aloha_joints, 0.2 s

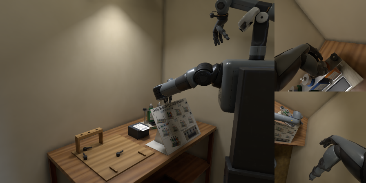R joints 143 30 -81 62 -69 104 -149, 387 117 691, -7 -39 -92, 89 39 -23, 96, tips 17 -13 122, 29 106 123, 6 107 125, -18 107 121. L joints 19 60 -25 89 32 -63 56, 621 482 182, -1 2 -100, -86 -51 0, 31, tips 24 -22 124, 26 -70 124, 6 -70 124, -13 -41 57. Torso joints 792. Base. Camera -967 267 653, 93 29 -23, 29 -96 -1
[0.334, 1.054, -0.431, 1.554, 0.564, -1.097, 0.970, 0.33, 0.024, -0.022, 0.124, 0.026, -0.070, 0.124, 0.006, -0.070, 0.124, -0.013, -0.041, 0.057, 2.495, 0.529, -1.407, 1.089, -1.204, 1.822, -2.596, 1.00, 0.017, -0.013, 0.122, 0.029, 0.106, 0.123, 0.006, 0.107, 0.125, -0.018, 0.107, 0.121, 0.792, 0.000, 0.000, 0.000]

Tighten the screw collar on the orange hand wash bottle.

[0.339, 1.061, -0.424, 1.562, 0.571, -1.114, 0.973, 0.47, 0.020, -0.014, 0.124, 0.027, -0.078, 0.125, 0.006, -0.077, 0.125, -0.013, -0.040, 0.062, 2.495, 0.528, -1.407, 1.089, -1.204, 1.822, -2.595, 1.00, 0.017, -0.013, 0.122, 0.029, 0.106, 0.124, 0.006, 0.107, 0.125, -0.018, 0.107, 0.121, 0.792, 0.000, 0.000, 0.000]
